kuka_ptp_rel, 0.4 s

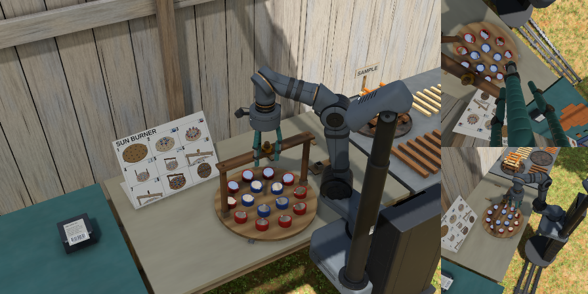R joints -9 -39 0 77 -46 129 98, 386 210 384, 0 0 -100, -99 13 0, 70. Torso joints 749. Base. Camera -665 893 1409, 71 -35 -62, -47 -88 -4

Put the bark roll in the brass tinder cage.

END
